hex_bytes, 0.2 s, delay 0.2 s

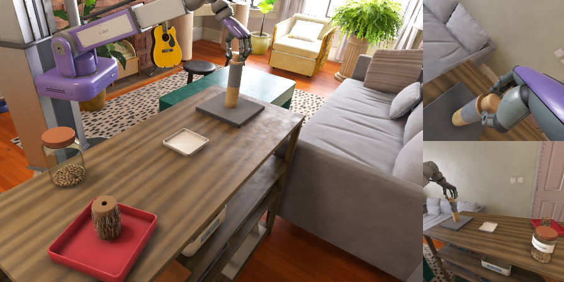R 123 339 1080, 0 100 0, 91 0 -42, 39, tips 15 20 122, 21 74 123, 4 75 123, -13 73 119, -27 74 108. Base. Camera 568, 4 56 83, 100 -7 0

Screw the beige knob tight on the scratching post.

8077F780C80A7EF37D98580080C8008007E08008007F38008008008008007F17FF800800800
